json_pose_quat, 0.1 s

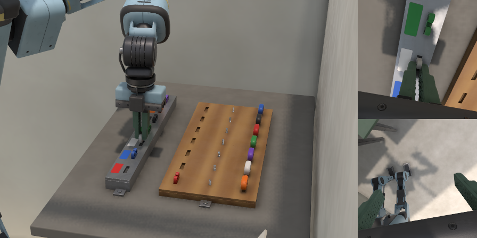R 331 -320 332, 0 0 -100, 0 -100 0, 110. L 354 369 57, 0 0 -100, 83 56 0, 7. Base. Camera 1327 -462 720, -64 63 -44, 70 72 1
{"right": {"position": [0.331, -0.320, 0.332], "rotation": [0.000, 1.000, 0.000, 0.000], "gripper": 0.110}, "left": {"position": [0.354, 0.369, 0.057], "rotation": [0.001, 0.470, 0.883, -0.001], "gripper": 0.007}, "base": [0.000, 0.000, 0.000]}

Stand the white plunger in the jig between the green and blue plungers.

{"left": {"position": [0.354, 0.369, 0.056], "gripper": 0.000}}
